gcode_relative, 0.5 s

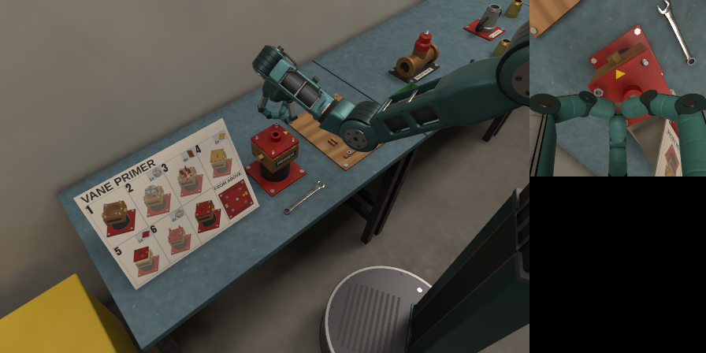R 544 -196 208, -1 -1 -100, 5 100 -1, 8, tips 0 -12 136, 11 6 136, -10 6 136. Base. Camera 288 567 950, 23 -57 -78, -93 -35 -2

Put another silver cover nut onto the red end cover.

G91 G1 X54.8 Y42.6 Z-37.7 A0.0 B0.2 C6.1 S0.0
